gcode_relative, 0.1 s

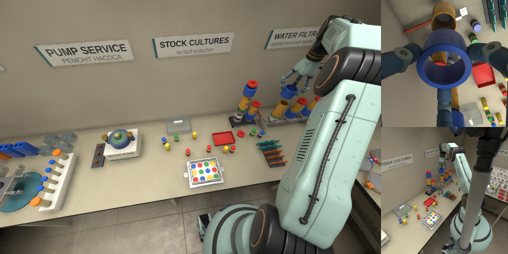R 520 -376 316, 0 1 -100, -62 79 1, 55, tips 0 -36 146, 31 17 146, -30 17 146. Base. Head -9 54. Camera 42 199 769, 57 -9 -81, -15 -99 0

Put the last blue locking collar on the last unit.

G91 G1 X0.4 Y-0.7 Z-1.9 A0.0 B0.0 C0.0 S40.0
